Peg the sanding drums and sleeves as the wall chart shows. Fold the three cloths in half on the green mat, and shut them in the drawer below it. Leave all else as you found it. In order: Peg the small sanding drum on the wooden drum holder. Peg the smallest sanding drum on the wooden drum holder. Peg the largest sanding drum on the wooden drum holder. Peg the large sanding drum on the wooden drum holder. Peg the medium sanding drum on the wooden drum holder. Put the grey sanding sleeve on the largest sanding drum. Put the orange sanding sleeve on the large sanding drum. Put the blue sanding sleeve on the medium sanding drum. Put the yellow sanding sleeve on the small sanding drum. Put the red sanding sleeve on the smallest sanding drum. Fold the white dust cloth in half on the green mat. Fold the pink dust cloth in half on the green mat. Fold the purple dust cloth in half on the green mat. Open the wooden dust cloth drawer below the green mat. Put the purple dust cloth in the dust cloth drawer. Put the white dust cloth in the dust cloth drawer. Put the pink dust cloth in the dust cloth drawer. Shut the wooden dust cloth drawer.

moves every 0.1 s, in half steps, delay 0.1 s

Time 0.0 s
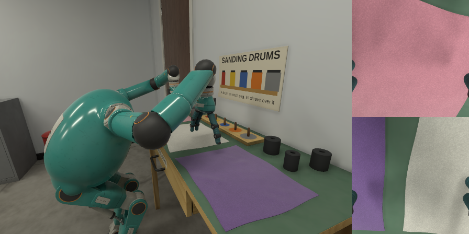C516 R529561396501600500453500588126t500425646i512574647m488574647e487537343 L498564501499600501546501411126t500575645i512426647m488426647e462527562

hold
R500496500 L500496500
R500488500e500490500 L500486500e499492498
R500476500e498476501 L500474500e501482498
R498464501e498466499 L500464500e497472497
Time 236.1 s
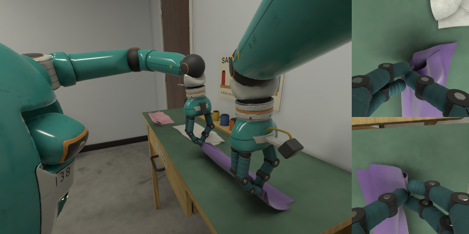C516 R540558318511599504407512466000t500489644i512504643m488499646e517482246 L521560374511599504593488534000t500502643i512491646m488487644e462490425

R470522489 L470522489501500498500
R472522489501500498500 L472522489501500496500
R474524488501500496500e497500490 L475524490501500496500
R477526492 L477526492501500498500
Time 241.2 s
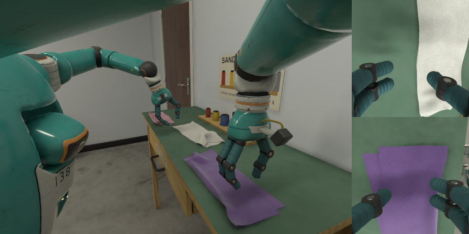C516 R539557324499600500406499466046t500468645i512531647m488531647e519484255 L495557427534593512588464531040t500529645i512472646m488472646e411483453

L494498518
L497498511
L499500504
hold
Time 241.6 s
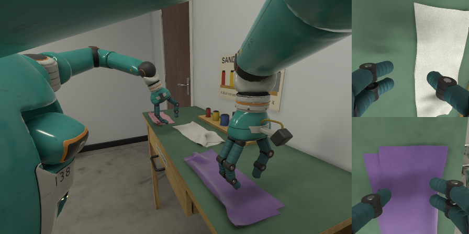C516 R539557324499600500406499466046t500468645i512531647m488531647e519484255 L494557431535593513587463532040t500529645i512472646m488472646e407483453

hold
B499500500
B492499500
B479496500
B465494499
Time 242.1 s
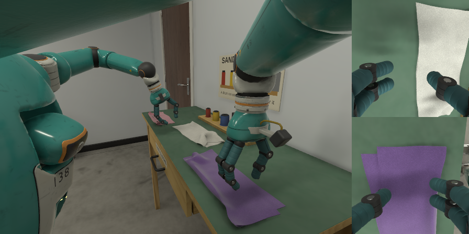C516 R538558324499600499406499466046t500468645i512531647m488531647e518484254 L493557430534593512587464532040t500529645i512472646m488472646e406483453

L493494496501500498500 B453492499
B445491499
B442491499
B445492499
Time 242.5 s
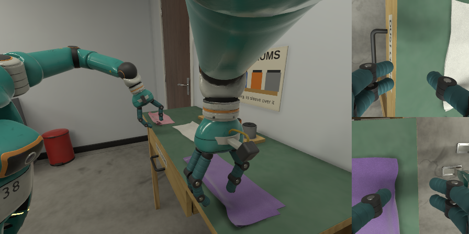C516 R518557312499600500406499467046t500468645i512531647m488531647e501484245 L474557419535593513587463532040t500529645i512472646m488472646e390483443

L500500500 B452492499
B462494500
B476496500
B491499500
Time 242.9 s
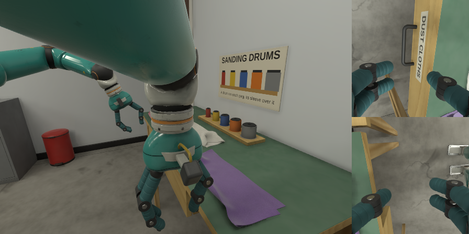C516 R500557302499600500406499467046t500468645i512531647m488531647e482484234 L456556409536593513587462531040t500529645i512472646m488472646e371483433

hold
hold
hold
hold
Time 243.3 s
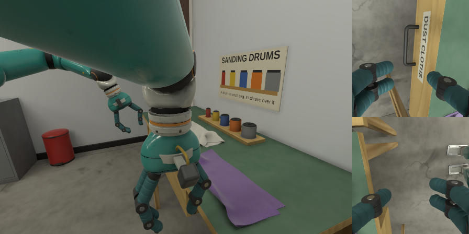C516 R501558303499600500406499467046t500468645i512531647m488531647e480484233 L456557409535593513587463532040t500529645i512472646m488472646e369483432

hold
hold
hold
hold
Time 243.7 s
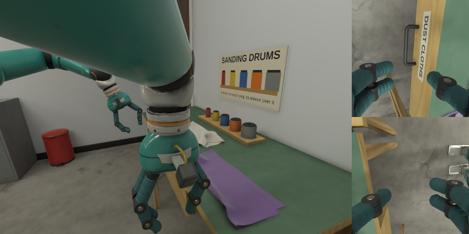C516 R500557302499600500406499467046t500468645i512531647m488531647e480484233 L456557409535593513587463531040t500529645i512472646m488472646e369483432

hold
L500506500t500499500
L502514499501500498500t500495499i500504500m500504500
L502526501502500493500t500497500i500503500m500503500
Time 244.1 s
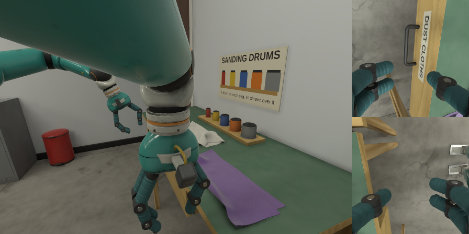C516 R500557302499600500406499467046t500468645i512531647m488531647e480484233 L456558409536593513587462531039t500528645i512472646m488472646e369483432

L502534499502500491500t500496499
L504546501504500491500t500491497i500507498m500507498
L504556501505500488500t500498500i500502500m500502500
L504562501505500486500t500495499i500505499m500505499
